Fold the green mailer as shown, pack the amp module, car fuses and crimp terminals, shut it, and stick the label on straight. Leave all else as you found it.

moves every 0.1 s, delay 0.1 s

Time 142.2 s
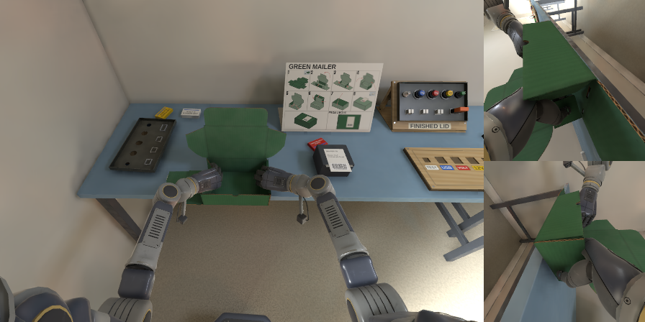C549 R525670371488573568402480503019t516535624i521569625m504569626r488567622l473566610e566630264 L473668378496550587400498497000t516459623i521445625m504449626r487452622l472452609e443634259

R499501501500500500500
hold
Rl500498499
hold
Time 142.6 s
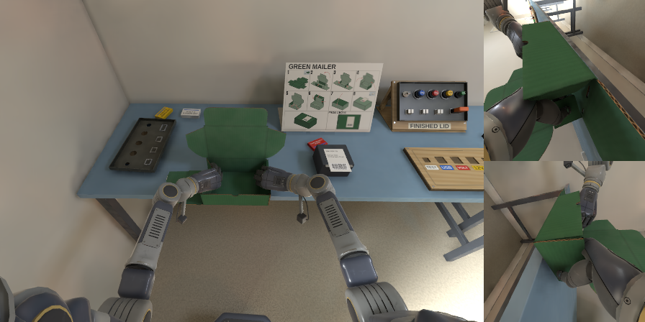C549 R524670371488573567402481503019t516535624i521569625m504568626r488567622l473566610e566630264 L473668378496549587400497497000t516459623i521445625m504449626r487452622l472452609e443634259

hold
R499501501500500500500
hold
hold
hold
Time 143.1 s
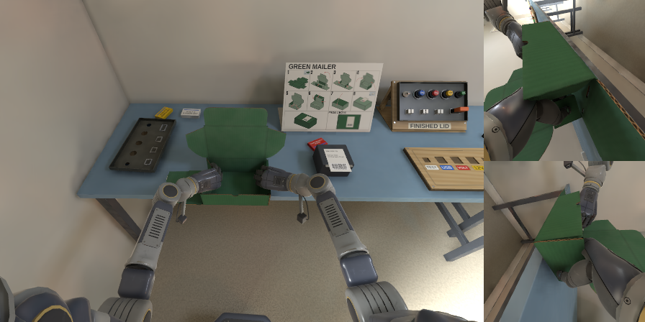C549 R524670371488574567402481503018t516535624i521569625m504568626r488567622l473566609e566630264 L473668378496549587400497497000t516459623i521445625m504449626r487452622l472452609e443634259

Rt502526489i500489497m500492497r500496499l500499500
Rt500505499i500498500m500498500r500499500l500499500
Rt500499500i500501500m500501500r500501500l500501500
Rt500498500i500502500m500503500r500503500l500503500
Rt500497500i500504500m500504500r500504500l500505500
Rt500493500i500506500m500506500r500506500l500506500
Rt500489499i500506500r500503500l500505500
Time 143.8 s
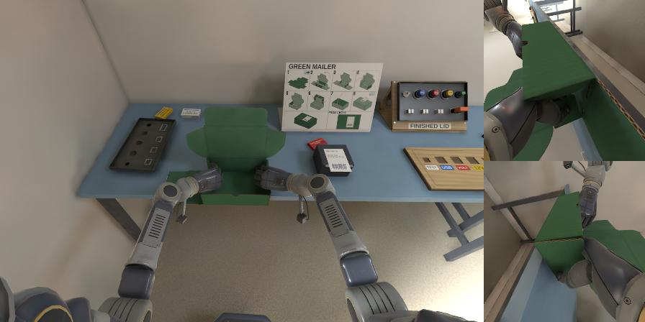C549 R524670371488573567402481503026t516531625i521573625m504572626r487570622l473568609e566630264 L473668378496549587400497497000t516459623i521445625m504449626r487452622l472452609e443634259

Rt500492499i500505500m500503499r500500499
Ri500503500m500500499r500498500
hold
Ri500499500r500499500
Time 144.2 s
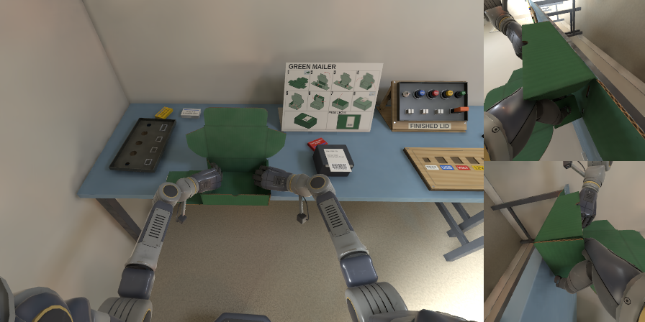C549 R524670371488573567402481503041t515522624i521580625m504577625r487573622l473573609e566630264 L473668378496549587400497497000t516459623i521445625m504449626r487452622l472452609e443634259

Ri500498500m500498500
Ri500496500
Ri500496500r500499500l499501500
Ri500496500m501498500
hold
